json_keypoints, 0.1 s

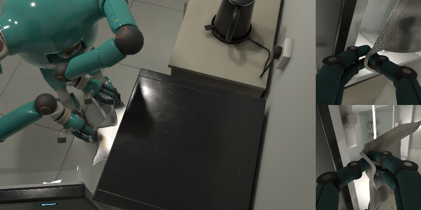R 529 -55 836, 44 38 -81, -60 -55 -58, 0, tips 0 -6 142, 12 6 145, -12 4 144. L 422 85 820, 52 57 -64, -21 -64 -74, 0, tips 0 7 146, 12 -4 147, -12 -5 147. Camera 1015 -43 1984, -39 21 -90, 48 88 0
{"right": {"points": [476.1, -100.2, 934.0, 535.4, -49.5, 842.3, 523.4, -60.4, 830.6], "thumb": [0.0, -6.0, 142.2], "index": [11.5, 5.8, 144.8], "middle": [-11.5, 4.5, 144.4]}, "left": {"points": [359.1, 17.4, 896.2, 419.6, 79.1, 812.3, 423.8, 91.9, 827.1], "thumb": [0.0, 7.2, 145.9], "index": [11.5, -4.5, 147.1], "middle": [-11.5, -5.0, 147.0]}}

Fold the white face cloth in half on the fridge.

{"right": {"points": [477.0, -100.7, 956.0, 536.3, -50.0, 864.3, 524.3, -60.9, 852.6], "thumb": [0.0, 16.0, 128.9], "index": [11.5, -13.4, 134.0], "middle": [-11.5, -13.7, 134.6]}, "left": {"points": [359.1, 17.4, 917.1, 419.6, 79.1, 833.3, 423.8, 91.9, 848.1], "thumb": [0.0, -25.3, 124.3], "index": [11.5, 20.7, 131.5], "middle": [-11.5, 21.2, 131.5]}}
